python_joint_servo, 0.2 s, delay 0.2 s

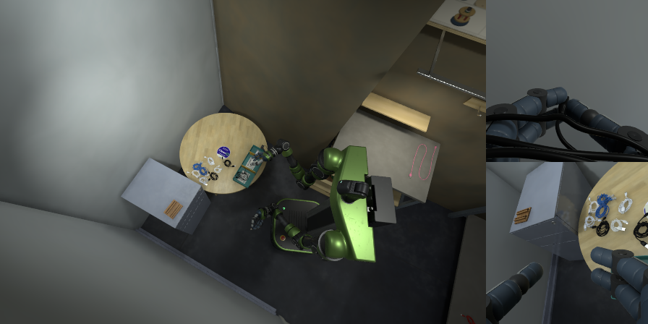R joints 40 -2 137 82 -90 96, 494 -302 433, 79 21 -57, -16 -84 -52, 46, tips 0 -32 146, 12 31 146, -12 31 147. L joints -50 3 60 -128 -96 -121, 446 115 212, 48 86 19, 57 -47 68, 0, tips 0 6 144, 12 -9 146, -12 -9 147. Torso joints 462. Base. Camera 518 307 1984, 3 -36 -93, -99 -11 1
right.servo_j([0.692, -0.034, 2.398, 1.428, -1.575, 1.681])
right.gripper.move(0.046)
right.move_thumb(0.000, -0.032, 0.146)
right.move_index(0.012, 0.031, 0.146)
right.move_middle(-0.012, 0.031, 0.147)
left.servo_j([-0.878, 0.048, 1.048, -2.227, -1.670, -2.110])
left.gripper.move(0.000)
left.move_thumb(0.000, 0.006, 0.144)
left.move_index(0.012, -0.009, 0.146)
left.move_middle(-0.012, -0.009, 0.147)
torso.move(0.462)
base.move(0.000, 0.000, 0.000)

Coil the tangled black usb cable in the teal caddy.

right.servo_j([0.692, -0.034, 2.397, 1.429, -1.575, 1.681])
right.move_index(0.012, 0.031, 0.147)
left.servo_j([-0.858, 0.286, 0.796, -1.602, -1.787, -2.713])
left.move_thumb(0.000, -0.016, 0.131)
left.move_index(0.012, 0.009, 0.137)
left.move_middle(-0.012, 0.011, 0.137)
